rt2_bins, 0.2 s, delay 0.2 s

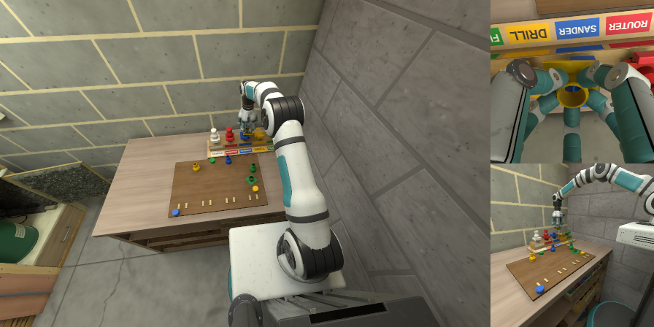R 748 75 199, 0 0 -100, 85 53 0, 25, tips 0 -20 146, 19 -6 146, 12 16 146, -13 17 146, -19 -6 145. Base. Head -7 54. Camera 16 179 876, 58 -7 -81, -12 -99 0

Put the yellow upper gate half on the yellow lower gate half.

0 140 106 114 128 127 136 239 128 128 128 128 128 128 128 128 128 128 128 128 128 128 128 128 128 128 128 128
